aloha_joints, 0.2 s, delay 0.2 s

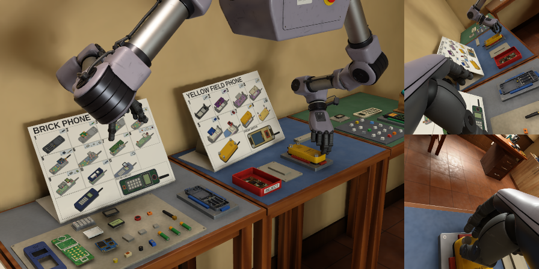R joints -12 28 81 47 -103 -152, 188 -433 59, 2 1 -100, -83 56 -1, 19, tips 15 30 124, 22 64 126, 5 64 125, -11 40 66, -27 38 60. L joints -18 53 125 90 -68 -58, 320 281 289, 0 -17 -99, -18 97 -17, 96, tips 15 12 123, 26 -105 124, 5 -106 125, -16 -106 122, -40 -102 103. Torso joints 731. Base. Camera -832 924 767, 73 -58 -36, -63 -78 -3
[-0.310, 0.930, 2.181, 1.563, -1.190, -1.015, 1.00, 0.015, 0.012, 0.123, 0.026, -0.105, 0.124, 0.005, -0.106, 0.125, -0.016, -0.106, 0.122, -0.040, -0.102, 0.103, -0.201, 0.490, 1.418, 0.828, -1.790, -2.650, 0.20, 0.015, 0.030, 0.124, 0.022, 0.064, 0.126, 0.005, 0.064, 0.125, -0.011, 0.040, 0.066, -0.027, 0.038, 0.060, 0.731, 0.000, 0.000, 0.000]

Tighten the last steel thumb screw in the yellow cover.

[-0.310, 0.932, 2.180, 1.565, -1.189, -1.016, 1.00, 0.015, 0.012, 0.123, 0.026, -0.105, 0.124, 0.005, -0.106, 0.125, -0.016, -0.106, 0.122, -0.040, -0.102, 0.103, -0.175, 0.415, 1.415, 0.614, -1.874, -2.852, 0.20, 0.015, 0.030, 0.124, 0.022, 0.064, 0.126, 0.005, 0.064, 0.125, -0.011, 0.040, 0.066, -0.027, 0.038, 0.059, 0.731, 0.000, 0.000, 0.000]
